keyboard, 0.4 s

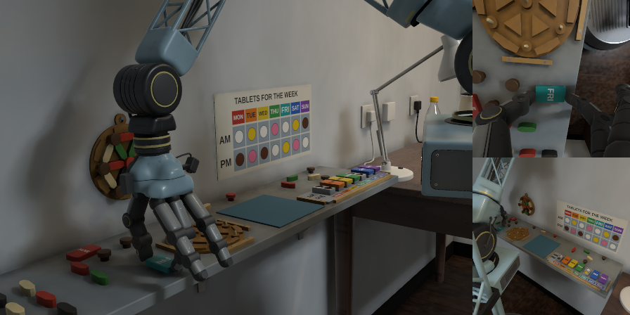R -139 310 767, 1 100 0, 77 -1 -64, 55, tips 0 -41 176, 30 117 163, 0 37 178, -30 120 161. Camera 340, -1 19 98, 100 4 0

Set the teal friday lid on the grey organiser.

> d40 r35 w49 e16 x15 index 0 -1 1 middle 0 -1 -1 ring 0 -4 4
